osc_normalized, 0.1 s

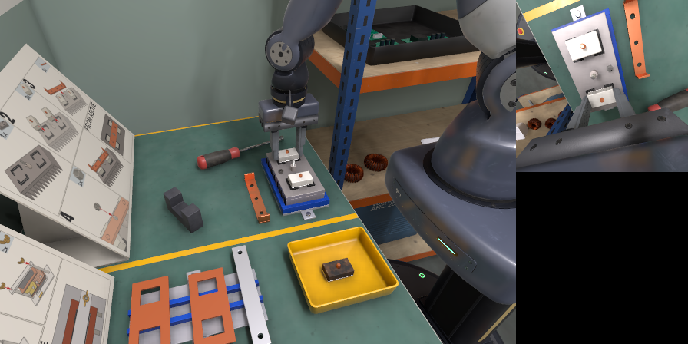R 306 -235 58, 0 0 -100, 100 -4 0, 43. Base. Camera 510 293 471, -19 -74 -64, -96 28 -3

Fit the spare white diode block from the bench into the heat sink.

[0.000, 0.000, -0.002, 0.000, 0.000, 0.000, 0.40, 0.000, 0.000, 0.000]
